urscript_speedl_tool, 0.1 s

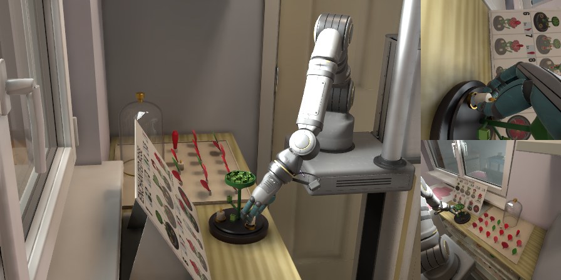R 109 654 1142, -31 91 26, -67 -2 -74, 14, tips 12 25 105, 17 52 106, 3 52 105. Base. Camera 711, 0 37 93, 100 -1 0

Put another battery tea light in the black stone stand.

speedl(in_tool([0.005, -0.009, 0.008, 0.00, 0.00, 0.00]), a=5)
rq_move(255)
set_thumb([0.000, 0.000, 0.000])
set_index([0.000, 0.000, 0.000])
set_middle([0.000, 0.000, 0.000])
set_base([0.000, 0.000, 0.00])
